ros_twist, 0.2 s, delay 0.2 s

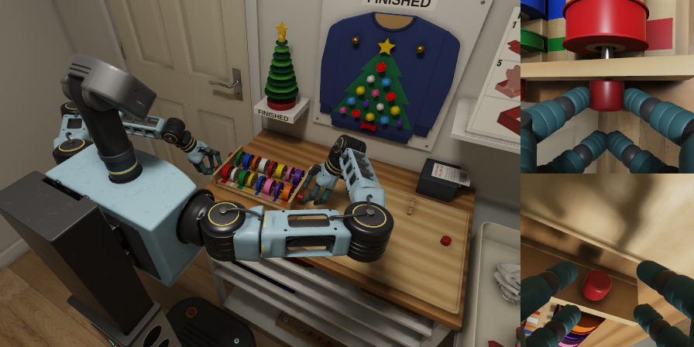R 466 -266 75, -8 41 -91, -90 -43 -11, 41, tips 19 -28 131, 19 28 131, -19 28 131, -19 -29 131. L 453 125 38, 35 -36 -87, -93 -3 -36, 19, tips 18 17 131, 19 -18 131, -19 -6 130, -19 6 130. Base. Camera -219 -510 802, 63 40 -66, 51 -86 -4

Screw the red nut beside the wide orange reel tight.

right_twist: {linear: {x: 0.001, y: -0.001, z: 0.023}, angular: {x: -0.18, y: -0.52, z: 1.72}}
right_gripper: {position: 0.035}
right_thumb: {thumb_x: 0.000, thumb_y: 0.000, thumb_z: 0.000}
right_index: {index_x: 0.000, index_y: -0.005, index_z: 0.001}
right_middle: {middle_x: 0.000, middle_y: -0.007, middle_z: 0.001}
right_ring: {ring_x: 0.000, ring_y: 0.000, ring_z: 0.000}
left_twist: {linear: {x: -0.002, y: -0.002, z: 0.000}, angular: {x: -0.02, y: 0.88, z: 0.02}}
left_gripper: {position: 0.004}
left_thumb: {thumb_x: 0.000, thumb_y: 0.000, thumb_z: 0.000}
left_index: {index_x: 0.000, index_y: 0.000, index_z: 0.000}
left_middle: {middle_x: 0.000, middle_y: 0.000, middle_z: 0.000}
left_ring: {ring_x: 0.000, ring_y: 0.000, ring_z: 0.000}
cmd_vel: {linear: {x: 0.000, y: 0.000}, angular: {z: 0.00}}
